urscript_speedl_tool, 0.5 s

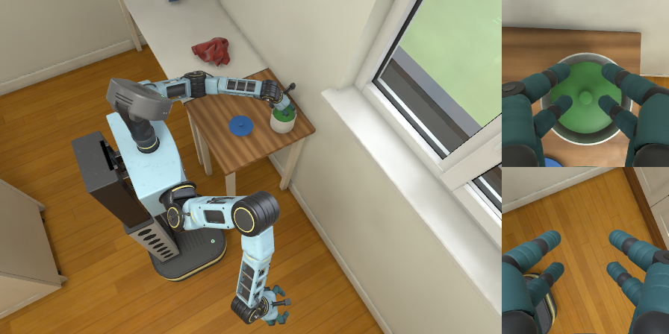R 139 1167 50, 52 85 6, 13 -1 -99, 45, tips 19 -31 131, 19 30 131, -19 31 131, -19 -31 131. L 210 1195 886, 46 85 28, 52 0 -85, 28, tips 19 23 132, 19 -22 131, -19 -21 131, -19 22 131. Base. Camera 2125, 3 90 43, 100 -4 0

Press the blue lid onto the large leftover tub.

speedl(in_tool([0.000, 0.000, 0.000, 0.00, 0.00, 0.00]), a=5) # right
rq_move(153) # right
set_thumb([0.000, 0.000, 0.000]) # right
set_index([0.000, 0.000, 0.000]) # right
set_middle([0.000, 0.000, 0.000]) # right
set_ring([0.000, 0.000, 0.000]) # right
speedl(in_tool([-0.144, -0.077, -0.076, -0.04, -0.01, 0.08]), a=5) # left
rq_move(190) # left
set_thumb([0.000, 0.000, 0.000]) # left
set_index([0.000, 0.000, 0.000]) # left
set_middle([0.000, 0.000, 0.000]) # left
set_ring([0.000, 0.000, 0.000]) # left
set_base([0.000, 0.000, 0.000])
